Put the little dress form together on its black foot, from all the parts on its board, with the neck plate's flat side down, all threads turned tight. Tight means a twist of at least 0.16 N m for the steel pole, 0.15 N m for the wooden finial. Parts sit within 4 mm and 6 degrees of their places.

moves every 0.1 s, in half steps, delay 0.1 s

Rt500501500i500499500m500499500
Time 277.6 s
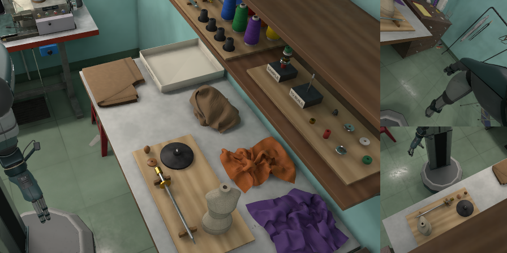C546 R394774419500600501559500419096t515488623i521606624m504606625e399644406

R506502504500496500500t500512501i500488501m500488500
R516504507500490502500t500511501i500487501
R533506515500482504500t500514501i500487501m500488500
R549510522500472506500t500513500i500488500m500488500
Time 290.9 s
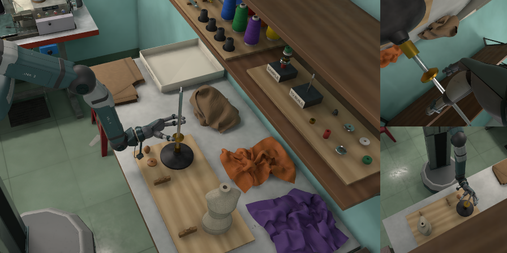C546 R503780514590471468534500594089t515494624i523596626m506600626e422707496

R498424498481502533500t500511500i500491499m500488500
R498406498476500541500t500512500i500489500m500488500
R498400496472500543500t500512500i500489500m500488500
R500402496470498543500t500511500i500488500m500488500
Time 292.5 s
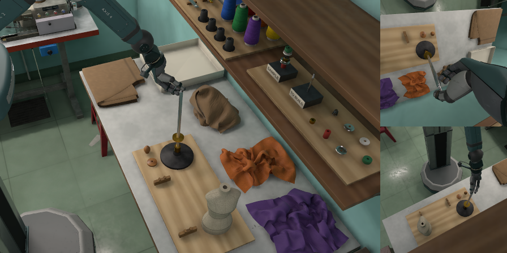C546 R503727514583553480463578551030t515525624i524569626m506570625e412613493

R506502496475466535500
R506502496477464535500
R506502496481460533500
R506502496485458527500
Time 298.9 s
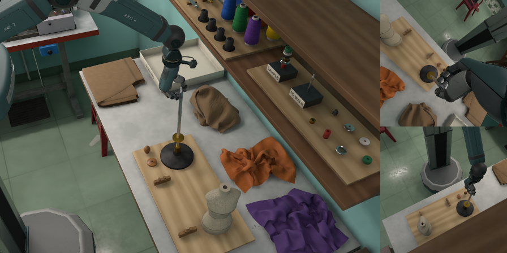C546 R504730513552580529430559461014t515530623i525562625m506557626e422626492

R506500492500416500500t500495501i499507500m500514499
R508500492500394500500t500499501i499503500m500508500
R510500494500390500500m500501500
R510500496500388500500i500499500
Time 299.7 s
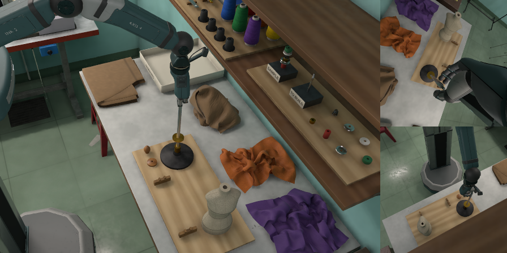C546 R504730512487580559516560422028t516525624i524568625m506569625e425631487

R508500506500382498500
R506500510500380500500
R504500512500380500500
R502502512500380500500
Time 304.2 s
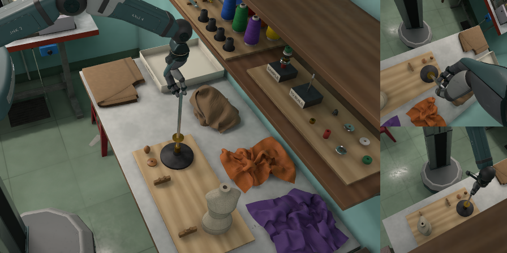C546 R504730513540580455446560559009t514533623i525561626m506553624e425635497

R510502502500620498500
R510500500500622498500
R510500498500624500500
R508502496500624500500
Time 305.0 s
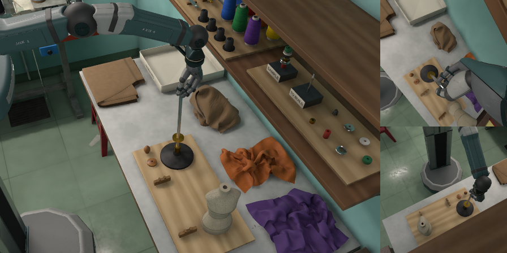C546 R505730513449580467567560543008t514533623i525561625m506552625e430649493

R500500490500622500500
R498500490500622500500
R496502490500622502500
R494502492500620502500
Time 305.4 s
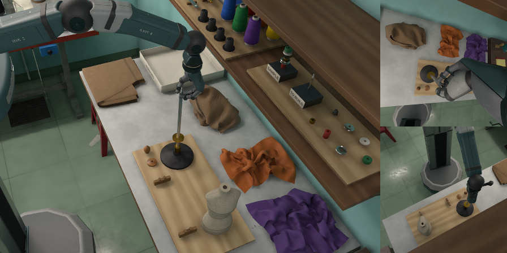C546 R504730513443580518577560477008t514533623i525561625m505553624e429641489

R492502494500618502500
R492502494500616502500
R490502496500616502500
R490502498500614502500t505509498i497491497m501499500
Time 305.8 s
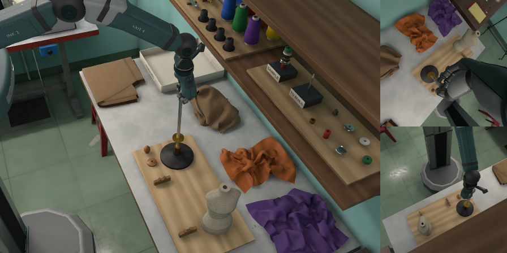C546 R504730513476580555534560428008t514533623i525561625m505552624e426632487

R490502500500614504500t502509497i498494498m500497498
R490502502500612504500
R492502504500612502500
R492502506500610502500
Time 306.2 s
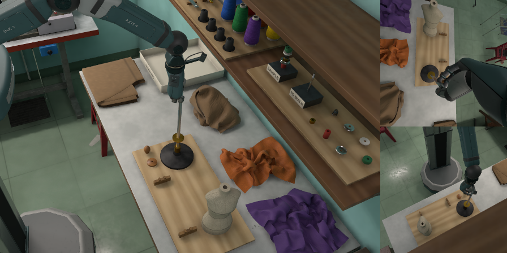C546 R504730513522580556471560426008t514533623i525561625m506552624e423626489

R492500506500602502500
R496500504500566502500
R498500502500528500500
hold
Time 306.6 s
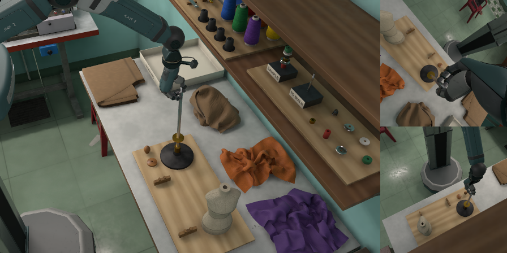C546 R504731513551580530431560459008t514534623i525561625m505552624e422626492

hold
hold
R498496498t502505499i498497499m501501500
Rt502497501i499503500m501510501
R500496498500494498500t501492501i500507500m501515501
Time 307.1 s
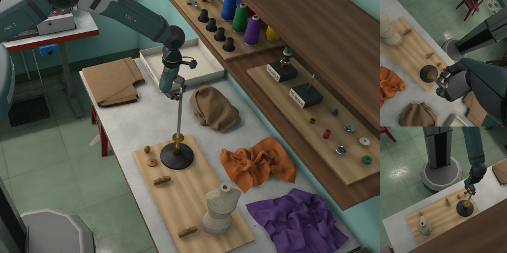C546 R504730513552580529430560461009t514533623i525561625m506554624e422626492

R502496494500456498500t501492501i500507500m501515501
R506498492500416500500t501493501i499505500
R508500492500394500500t500497500i499502500m500503500
R510500496500390500500t500499500
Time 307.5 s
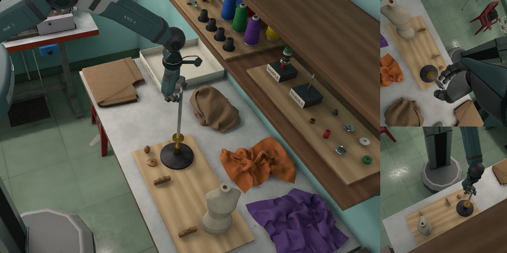C546 R504730513537580547449560438028t515525624i524568625m507569625e422625490

R510500496500388500500
R510500498500388500500
R510500500500388498500
R510500502500386498500
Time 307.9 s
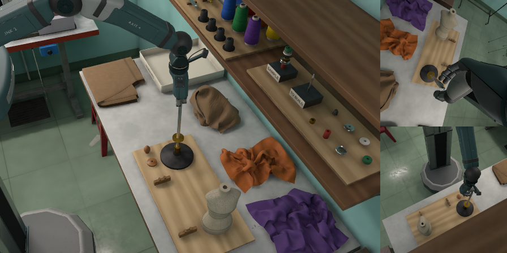C546 R504730513493580560508560421029t515525624i524569625m507569625e424629488

R510500506500384500500
R508500508500382500500
R506500510500380500500
R504500510500380500500
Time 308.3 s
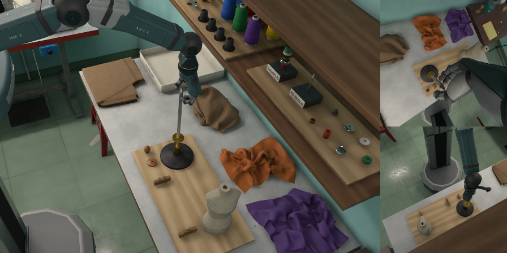C546 R505730513451580535564560453029t515525624i524569625m507569625e428637488

R502502510500378500500
R500500510500378500500
R498500510500378500500
R494500510500376500500
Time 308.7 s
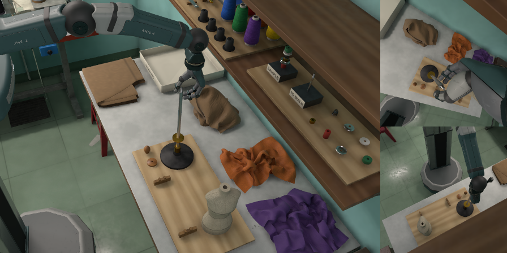C546 R505730513441580486578560518029t515525624i524569625m507569625e430646491

R492500510500376500500
R490500508500376500500
R490500506500376500500
R490500502500378500500
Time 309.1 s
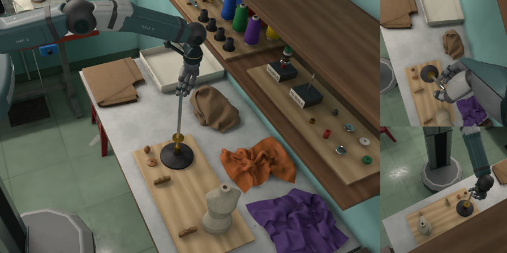C546 R504730513473580446536560571029t515525624i524569625m507569625e430648495

R488500500500378500500
R488498498500380500500
R490498496500380500500
R490500494500382500500
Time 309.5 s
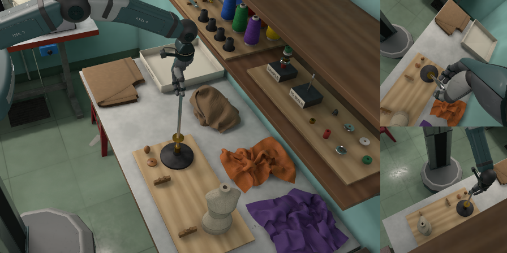C546 R504730513523580445469560574029t515525624i524569625m507569625e426639497

R492500492500382502500
R494498490500384502500
R496498490500386500500
R498500490500394500500
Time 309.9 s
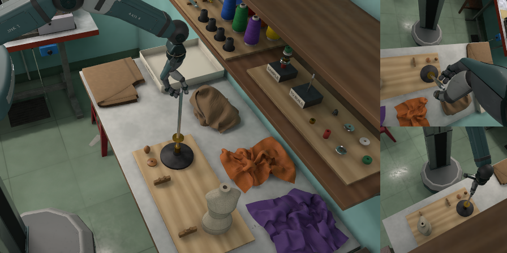C546 R504730513556580480425560527029t515525624i524569625m507569625e423630496

R500500494500432500500
hold
R500500500500496500500
hold
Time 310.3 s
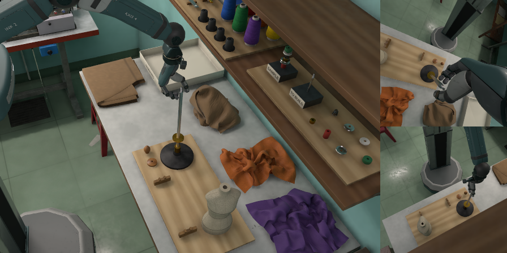C546 R504730513560580504420560495029t515525624i524569625m507569625e422627494

hold
R500502500t500504500i500495500m500496500
R500506500
Ri500495500m500496500
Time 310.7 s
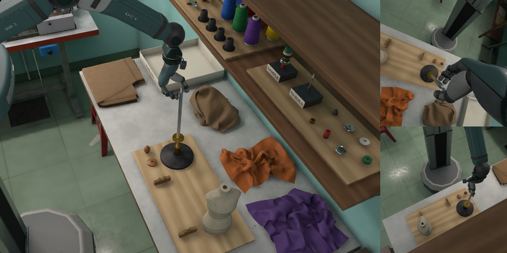C546 R504730513560580504420560495025t515526624i524566625m507567625e422627494

Rt500503500i500495500m500496500
Rt500503500i500495500m500496500
Rt500500501i500495500m500496500
Rt500498500i500500499m500496500
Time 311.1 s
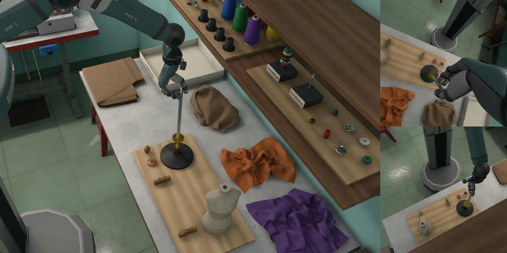C546 R504731513560580504420560495018t515529624i524561626m507562625e422627494

Ri500501500m500495500
Rm500495500
R502500500500500500500m500494500
Rm500493499
R502500500500508500500m500493499
R502500504500544500500t500501500i500498500m500497499
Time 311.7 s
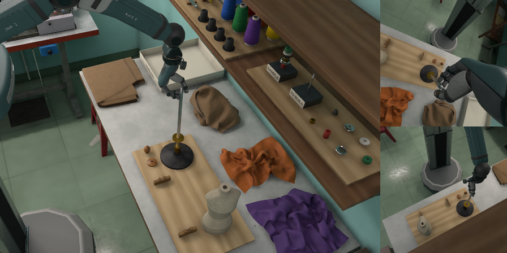C546 R504731513560580503420560495018t515527624i524562626m507557626e422627494

R504500506500584500500t500506499i499496499m499496498
R506500508500608500500t501511498i499493498m499494497
R506500508500616500500t501513497i498492497m499493496
R508502508500618500500m500494497
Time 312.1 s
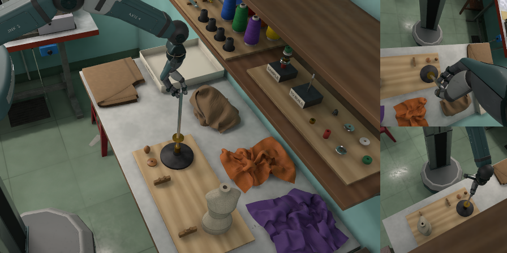C546 R504731514551580469431560540011t515531624i524561626m506554625e423631496

R508502506500618500500i498492497m500494497
R510502504500618498500m500495498
R510502502500620498500t503510498
R510500500500622498500
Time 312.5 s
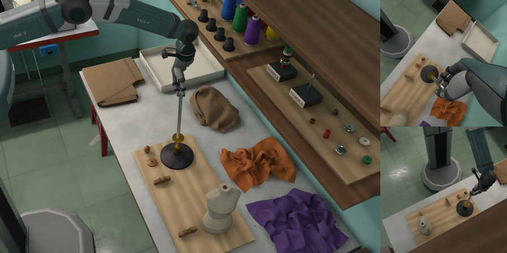C546 R505731514511580441484560578010t514531623i524560625m506553625e427640497

R510502496500622498500
R510502494500624498500
R508502492500624500500
R506502490500624500500
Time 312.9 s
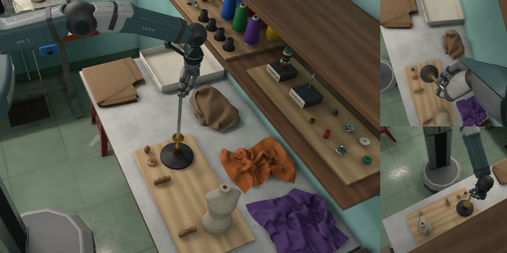C546 R505731513462580453550560563010t514531624i524560625m506553625e430649495

R504502490500624500500
R500502490500624500500
R498502490500624502500
R496502490500622502500
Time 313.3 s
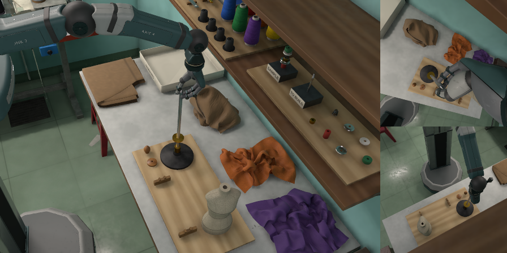C546 R505731513440580499580560502010t514531624i524560625m506553625e430647491

R494502492500620502500
R492502492500620502500
R490502494500618502500
R490502496500616502500i498491497m500496498
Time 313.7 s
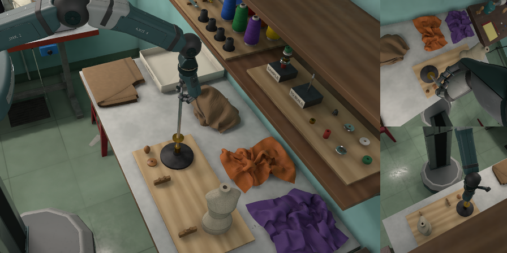C546 R504731512460580545554560441010t514531624i524560625m506553625e428637488

R490502498500616502500
R490502502500614502500
R490502504500612502500
R490502504500612502500
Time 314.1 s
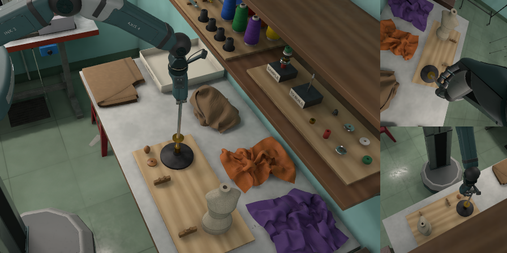C546 R504731512505580560494560420010t514532624i524560625m506553625e424629488

R492502506500612502500
R492502508500610502500
R494502508500602502500
R498502506500568500500t504510497m500497499
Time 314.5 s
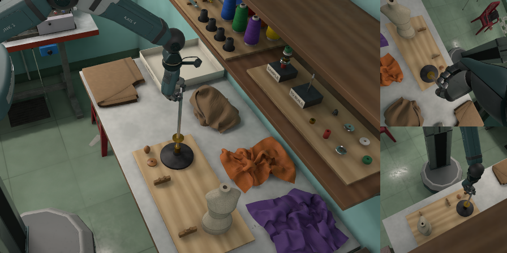C546 R504731513545580539439560448010t514532624i524560625m506553625e422626490

R500502504500528500500
hold
hold
R500500498t503507498i498493498
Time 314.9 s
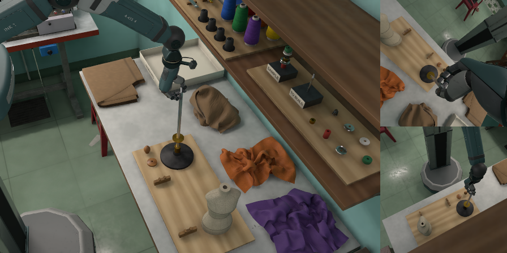C546 R504731513552581529429559461009t514532623i525560625m506553625e422626492

R500498498t501502500i499498500m500499500
Rt500499500i500501500m500501500
R502498498500494498500t500497500i500503500m500503500
R504498494500458498500t500495500i500505500m500505500
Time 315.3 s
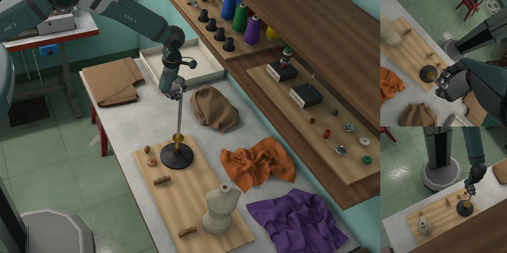C546 R504731513552581529430559461012t514531623i525562626m506554625e422626492

R506498492500416498500t501492501i500507500m500515500
R508500492500394500500t501494501i499507500m500517500
R510500494500390500500t501499501i499503500m501514500
R510500496500388500500m500503500
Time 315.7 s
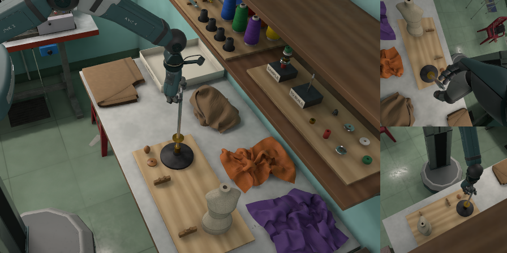C546 R504730513528580553462560429030t515524624i524569626m506569625e422626490

R510500500500386500500i500499500m500497500
R510500502500386500500
R510500502500386500500
R510500504500384500500
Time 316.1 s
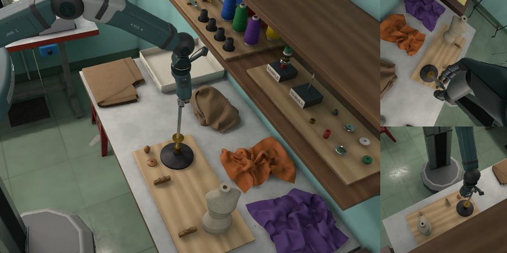C546 R504730513481580557524560424028t515526624i524569626m506569625e425631488

R508500506500382498500
R506500508500382498500
R504500510500380500500
R502500512500378500500
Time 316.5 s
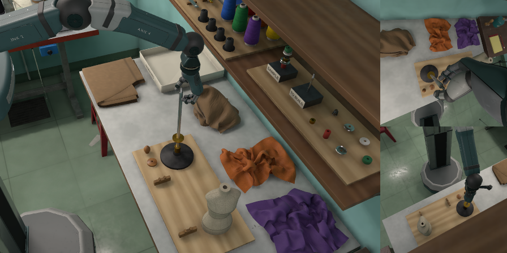C546 R505730513445580525573560467028t515526624i524569626m506568625e429639488

R500500512500378500500
R498500512500378500500
R494500510500376500500
R492500508500376500500
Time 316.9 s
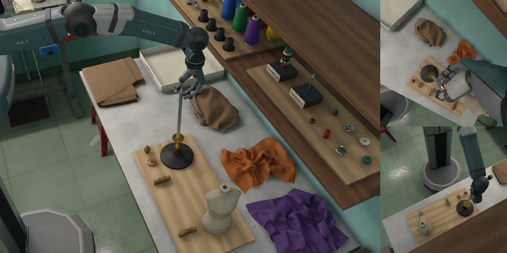C546 R505730513445580474572560534028t515526624i524569626m506568625e431648492

R490500506500376500500
R490500506500378500500
R490500502500378500500
R490500500500378500500
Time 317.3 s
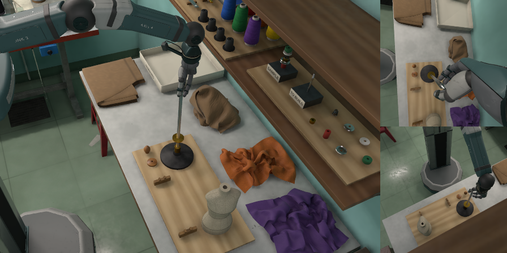C546 R504730513485580442520560577028t515526624i524569626m506568625e429646495

R488498498500378500500
R488498496500380502500
R490500494500382502500
R492500492500384500500
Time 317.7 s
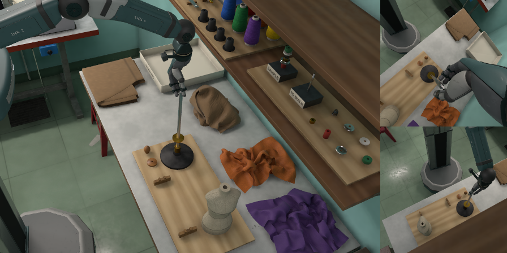C546 R504730513534580451454560565028t515526624i524569626m506568625e426637497

R494500492500384500500
R496500490500386500500
R498500490500394500500
R500500494500432500500
